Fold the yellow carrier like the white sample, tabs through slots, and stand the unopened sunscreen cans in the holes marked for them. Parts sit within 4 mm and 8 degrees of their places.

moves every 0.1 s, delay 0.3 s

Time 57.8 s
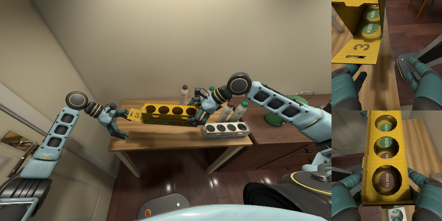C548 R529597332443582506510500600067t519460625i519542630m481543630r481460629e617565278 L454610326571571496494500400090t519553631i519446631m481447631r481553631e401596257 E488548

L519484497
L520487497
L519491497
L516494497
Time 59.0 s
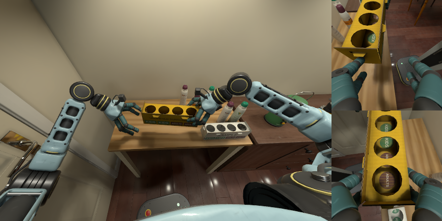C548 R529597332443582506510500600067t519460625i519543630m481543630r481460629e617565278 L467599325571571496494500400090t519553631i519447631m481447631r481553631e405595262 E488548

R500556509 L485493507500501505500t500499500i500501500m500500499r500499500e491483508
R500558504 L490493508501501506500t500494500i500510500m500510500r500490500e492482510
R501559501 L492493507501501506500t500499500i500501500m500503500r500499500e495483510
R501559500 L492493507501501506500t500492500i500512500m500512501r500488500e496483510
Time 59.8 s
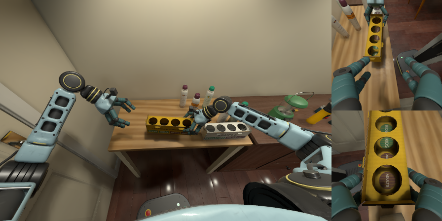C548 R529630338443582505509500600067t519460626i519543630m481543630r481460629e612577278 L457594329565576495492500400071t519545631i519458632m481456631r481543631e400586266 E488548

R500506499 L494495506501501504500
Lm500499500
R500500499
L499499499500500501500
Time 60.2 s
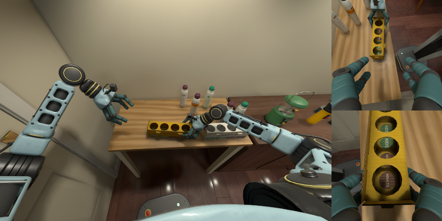C548 R529640337443582505510500600067t519460626i519542630m481543630r481460629e611581278 L454593332559580494491500400075t519546631i519454632m481455631r481545631e399580269 E488548

hold
hold
hold
hold
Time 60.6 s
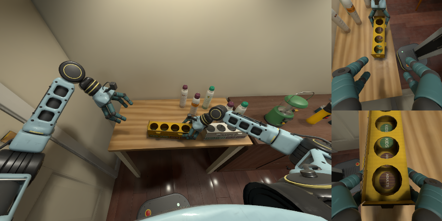C548 R529641338443582506510500600067t519460626i519543630m481543630r481460629e610582277 L453592333557582494490500400076t519546631i519454632m481455631r481546631e400579270 E488548

hold
L500500498
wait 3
Rt500520497i500466495m500468495r500531494
Rt500510504i500480501m500481500r500515501
Rt500489507i500499505m500500505r500496506
Rt500478505i500516502m500515502r500479503
Ri500523499m500522500
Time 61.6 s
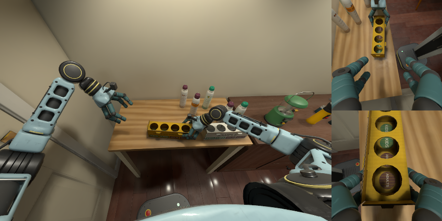C548 R529641338443582506510500600067t519460626i519543630m481543630r481460629e610581277 L453592333557582494490500400076t519546631i519454632m481454631r481546631e400579270 E488548

hold
Rt500492499i500513498m500513498r500488498
hold
hold
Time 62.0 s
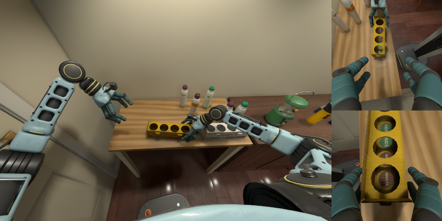C548 R530641338443582506510500600101t519440632i519557633m481557633r481443633e610581277 L453592333557582494490500400076t519546631i519454632m481454631r481546631e400579270 E488548

R503480499t500505500i500496500m500496500r500503500
R507461499t500511500i500490500m500489500r500511500
R510445500t500511500i500489500m500489500
R511440501500499500500t500511499i500490499m500490499r500510499
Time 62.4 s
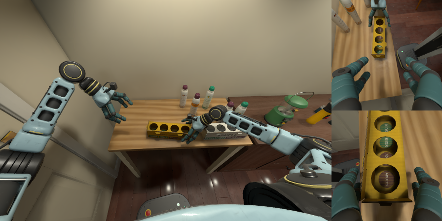C548 R530641337443582506510500600112t519434631i519566631m481566631r481434631e610581278 L453592333557582494490500400076t519546631i519454632m481454631r481546631e400579270 E488548

R512437502t500511499i500490499m500490499r500510499
R512437503t500511500i500490500m500490500r500510500
R513439504500498500500t500512500i500489500m500489500r500511500
R517442505500497499500t500506500i500489500m500489500r500511500
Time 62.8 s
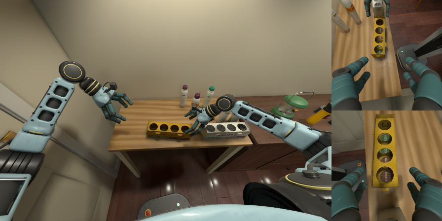C548 R533623338443582506510500600090t519447631i519554631m481554632r481446631e614574277 L453592333557582494490500401076t519546631i519454632m481454631r481546631e400579270 E488548

R526452509500496499500t500505500i500496500m500496500r500504500
R536463513499495499500t500503500i500496500m500496500r500504500
R546474517499493499500t500504500i500496500m500496500r500504500
R553482519500492498500t500511499i500484498m500484498r500516498
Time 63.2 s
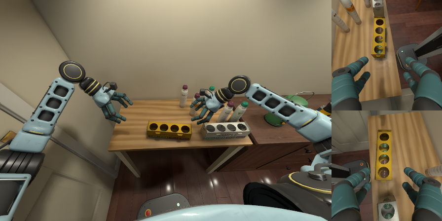C548 R538602340444582505507499600067t519459631i519542631m481542631r481458631e616567277 L453592333557582494490500400076t519546631i519454632m481454631r481546631e400579270 E488548

R557489521500492498500t500504500i500494500m500494500r500506500
R558495521500493498500t500498500i500501500m500501500r500499500
R558502521500493498500
R557509521500493497500
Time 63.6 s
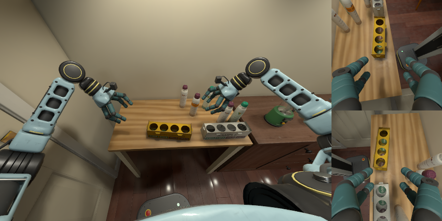C548 R554593346444583500499500600052t519466631i519534631m481534631r481466631e617564278 L453592333557582494490500400076t519546631i519454632m481454631r481546631e400579270 E488548

R557514521500493497500
R557516521500494497500
R557517521501494497500
R553516519501494497500
